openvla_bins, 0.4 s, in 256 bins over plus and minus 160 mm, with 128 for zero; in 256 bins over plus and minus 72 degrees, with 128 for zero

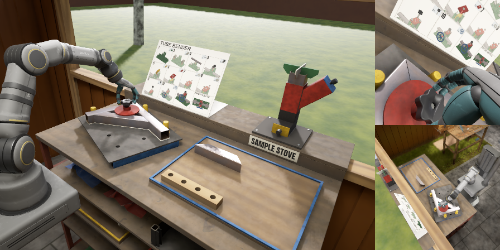R -271 -107 1163, -13 89 44, 90 -9 44, 56, tips 7 5 104, 20 72 106, 5 75 106. Base. Camera 604, 4 -87 -48

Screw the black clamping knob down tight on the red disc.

128 128 128 128 128 128 225 130 127 128 127 129 128 128 128 128 128 128 128
